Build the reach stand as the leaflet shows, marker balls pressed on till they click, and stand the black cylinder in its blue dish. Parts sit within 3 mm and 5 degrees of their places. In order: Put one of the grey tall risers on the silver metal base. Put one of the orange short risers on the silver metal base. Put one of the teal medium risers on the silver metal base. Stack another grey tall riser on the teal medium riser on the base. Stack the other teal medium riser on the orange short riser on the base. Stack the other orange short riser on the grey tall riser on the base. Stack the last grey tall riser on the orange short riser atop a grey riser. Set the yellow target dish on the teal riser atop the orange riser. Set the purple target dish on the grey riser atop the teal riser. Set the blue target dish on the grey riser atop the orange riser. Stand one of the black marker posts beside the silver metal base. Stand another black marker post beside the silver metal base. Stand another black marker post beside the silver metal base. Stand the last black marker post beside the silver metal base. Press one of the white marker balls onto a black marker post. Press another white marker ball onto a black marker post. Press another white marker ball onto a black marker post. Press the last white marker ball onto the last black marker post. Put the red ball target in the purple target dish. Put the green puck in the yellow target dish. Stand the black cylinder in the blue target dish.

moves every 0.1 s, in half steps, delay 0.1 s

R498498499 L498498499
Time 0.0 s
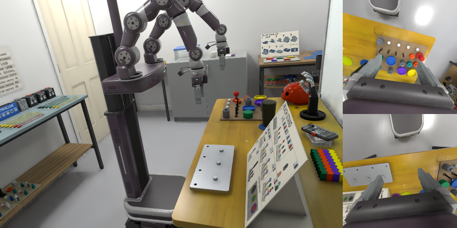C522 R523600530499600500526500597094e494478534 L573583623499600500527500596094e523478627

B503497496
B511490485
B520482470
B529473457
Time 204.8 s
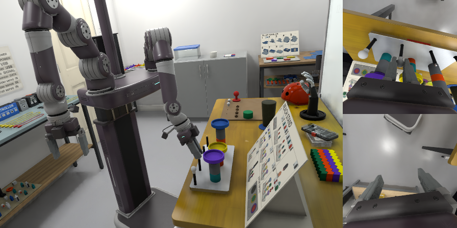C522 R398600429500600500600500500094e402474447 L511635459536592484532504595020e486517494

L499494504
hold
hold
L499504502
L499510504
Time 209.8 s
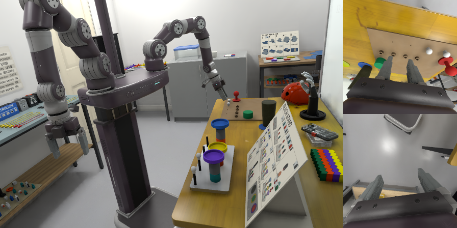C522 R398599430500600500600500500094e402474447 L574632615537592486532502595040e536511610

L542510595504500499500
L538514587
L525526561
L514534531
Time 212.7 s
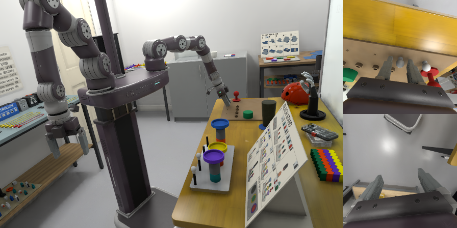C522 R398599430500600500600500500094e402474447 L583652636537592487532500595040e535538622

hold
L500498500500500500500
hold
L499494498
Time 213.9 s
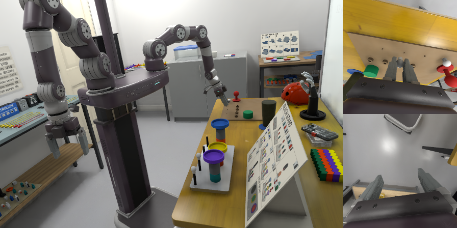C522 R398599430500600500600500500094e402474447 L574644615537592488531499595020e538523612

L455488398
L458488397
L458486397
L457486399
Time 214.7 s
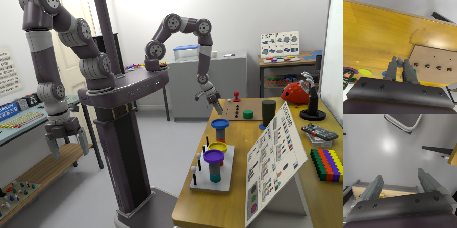C522 R398599430500600500600500500094e402474447 L555638570537592489531499595020e539515578

L457486399
L458486397
L458486397
L457486399
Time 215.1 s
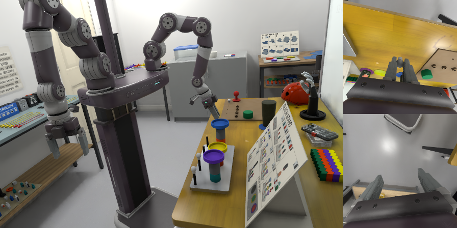C522 R398599430500600500600500500094e402474447 L546635548537592489531499595020e536513551

L457486399
L455486398496502501500
L457486399
L457486399
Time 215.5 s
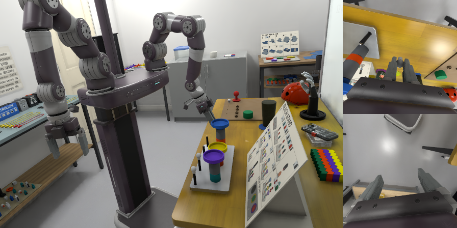C522 R398600429500600500600500500094e402474447 L537632526537592489532499595020e521510527

L457486399
L457486399
L457484399
L459486401
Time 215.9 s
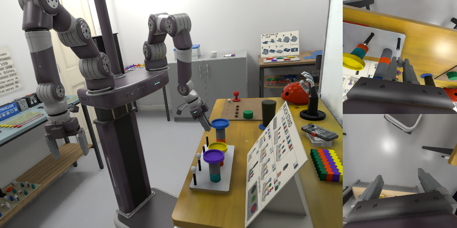C522 R398600429500600500600500500094e402474447 L527629504538592489532499595020e505506512

L463496415
L471506434498500501500
L483514458
L493516481
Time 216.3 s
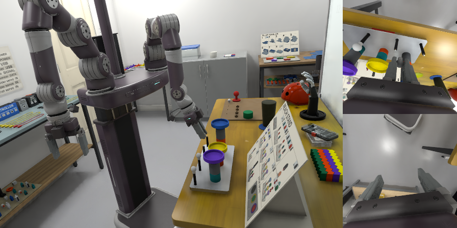C522 R398600429500600500600500500094e402474447 L519628486537592488532499595020e494506503

L499510496
L500502500
hold
hold
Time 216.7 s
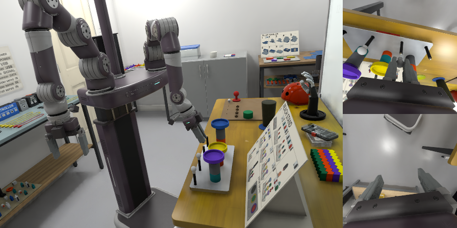C522 R398599429500600500600500500094e402474447 L518631483537592488532500595020e494509502

hold
hold
hold
L501498504
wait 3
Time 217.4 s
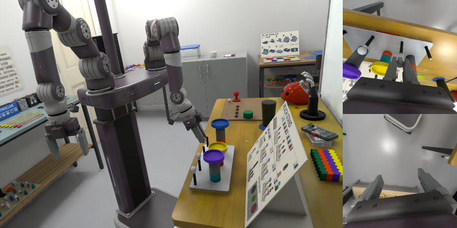C522 R398600429500600500600500500094e402474447 L519631483537592488532500595020e494509502

L498512506504500501500
L498522508508500502500
L501522504
L501520502
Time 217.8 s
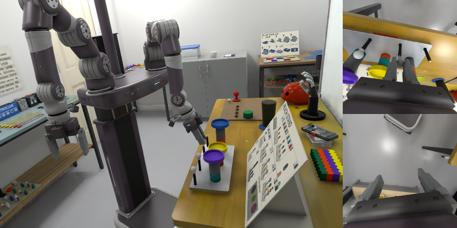C522 R398600429500600500600500500094e402474447 L518634484536593491532497595020e494511501

L499518504
L499514504
L498516506
L500512506
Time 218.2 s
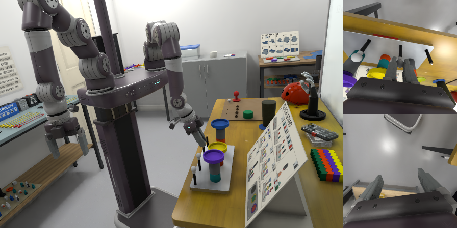C522 R397599430500600500600500500094e402474447 L518636484537592490532497595020e494514500

L500504506
L500496506
L500488506
L501484504
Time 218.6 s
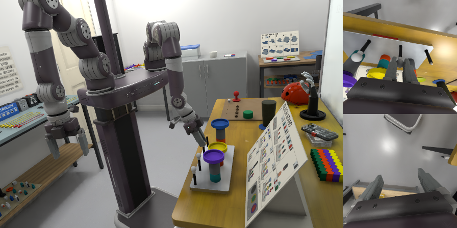C522 R398600429500600500600500500094e402474447 L518636484536593490532497595020e494513500

L501488504
hold
hold
hold
L499504504
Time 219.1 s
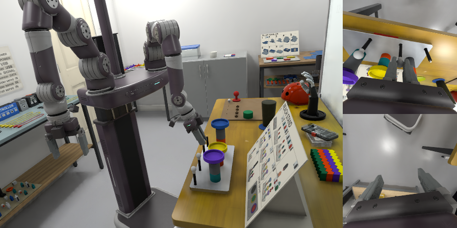C522 R398600429500600500600500500094e402474447 L519634484536593490532497595020e494511501

L499508504
L498510506
L501508504
L501504504
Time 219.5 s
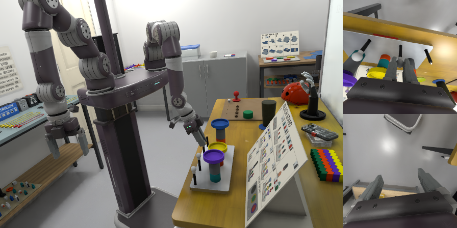C522 R398600429500600500600500500094e402474447 L518636484536593490532497595020e494513500

hold
hold
L499500504502500501520
hold
hold
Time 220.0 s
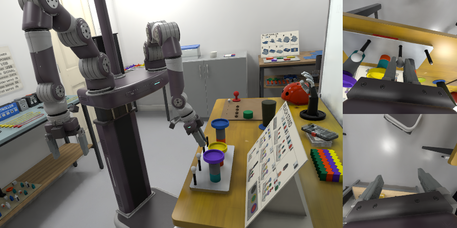C522 R398600429500600500600500500094e402474447 L518636484536593491532497595038e494514500

hold
hold
hold
L496478505
L493454509
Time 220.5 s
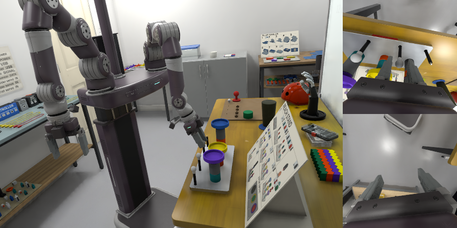C522 R398600429500600500600500500094e402474447 L518636484536593491532497595040e494514500

L494434521
L500426537501498498500
L517454565
L538490589500496500500
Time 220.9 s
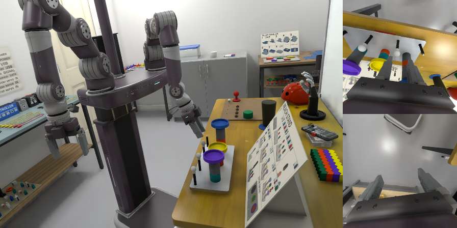C522 R398600429500600500600500500094e402474447 L517623488536593491532497595040e493501505

L545506600500494500500
L545508602500494500500
L543510599501494498500
L541510599501494498500
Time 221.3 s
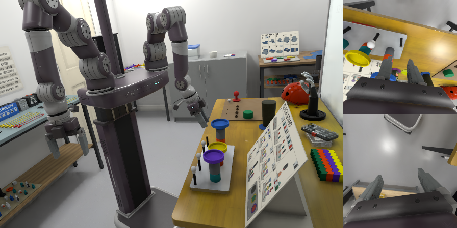C522 R398599429500600500600500500094e402474447 L526623508536593492529497596040e504499515

L541510600501494498500
L542510603501494498500
L543510601501494498500
L543510601501494498500
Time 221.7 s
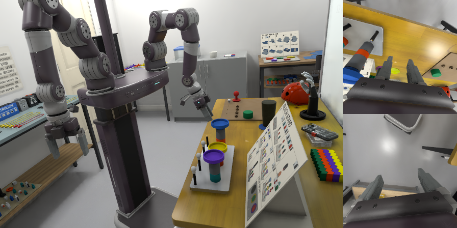C522 R398600429500600500600500500094e402474447 L535625529537593493525498597040e519502530

L542510603501494498500
L542508603501494498500
L543508601501494498500
L543510601502494501500
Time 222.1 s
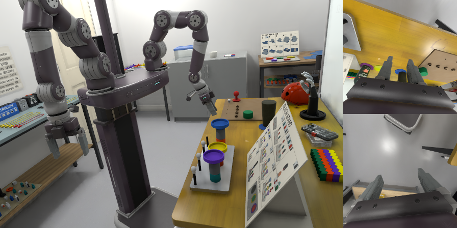C522 R398599429500600500600500500094e402474447 L545627551538592493521499598040e532505552

L543510601502494501500
L543508601502494499500
L543508601502494499500
L543508601501494498500
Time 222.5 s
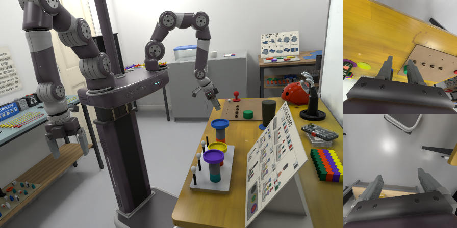C522 R398599430500600500600500500094e402474447 L554630572538592494517499598040e536507576

L543508601501494498500
L541510599502494501500
L541510599502494501500
L543508601500494500500
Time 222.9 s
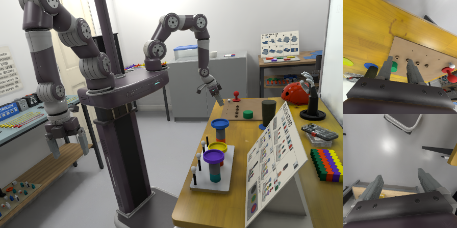C522 R398599430500600500600500500094e402474447 L563632594538592495514499599040e536509595

L543508601500494500500
L541508599502494499500
L541508599502494499500
L543506599500494500500
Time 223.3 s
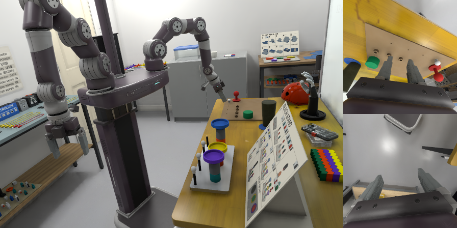C522 R398599430500600500600500500094e402474447 L572635615539592496510500600040e535514609

L543506599500494500500
L543508599501494498500
L542508595501494498500
L540506588502494499500
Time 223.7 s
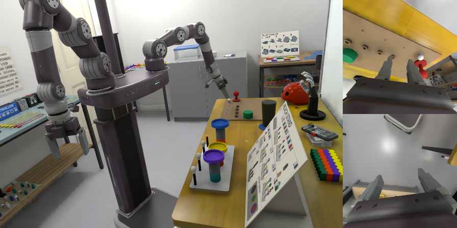C522 R398599430500600500600500500094e402474447 L582637637539592497506501600040e535521620

L530510571
L520514547502496499500
L512512526
L507508512
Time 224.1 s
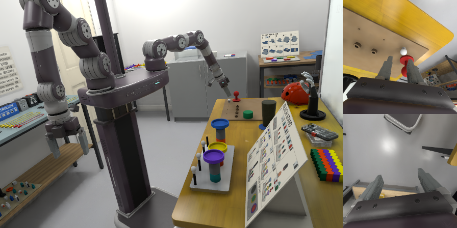C522 R398599430500600500600500500094e402474447 L588640652539592498503501600040e533532624

L503504505
L500500500500500500500
hold
hold
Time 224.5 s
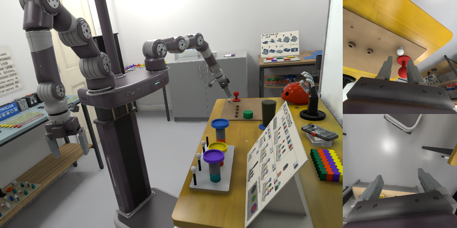C522 R398599430500600500600500500094e402474447 L589641654539592499503500600040e533535624

hold
hold
L501498498
L499498496
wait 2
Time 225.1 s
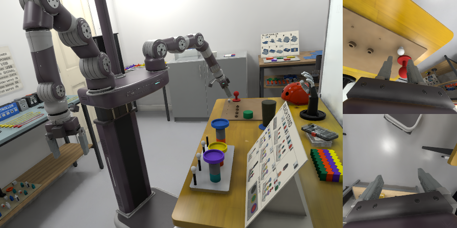C522 R398599430500600500600500500094e402474447 L589641653539592499502500600040e533535624

hold
L498512499
L501528498
L501538498
L500538500
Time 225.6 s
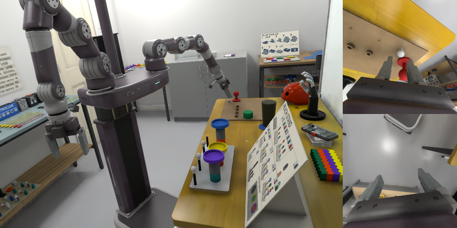C522 R398599430500600500600500500094e402474447 L589645653539592499503500600040e533538624

L498530499
L498518499
L500508500
hold
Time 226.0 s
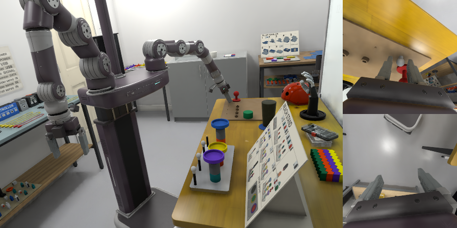C522 R398599430500600500600500500094e402474447 L589652653539592499503500600040e533545624

hold
L498498499500500500460
hold
hold
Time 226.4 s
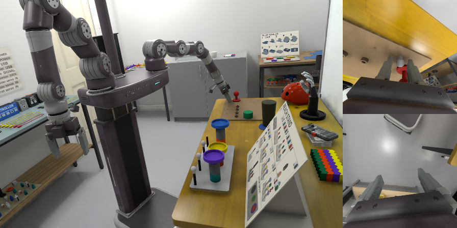C522 R398599430500600500600500500094e402474447 L589652653539592499503500600029e533546623

hold
L499494498
L498478493
L493464481
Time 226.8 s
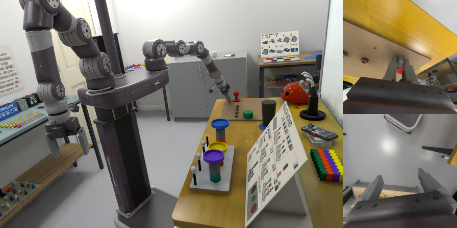C522 R398599430500600500600500500094e402474447 L589652653539592499502500600020e533545624

L478466450500504500500
L466476420500506500500
L460482406500506500500
L455486400499506502500
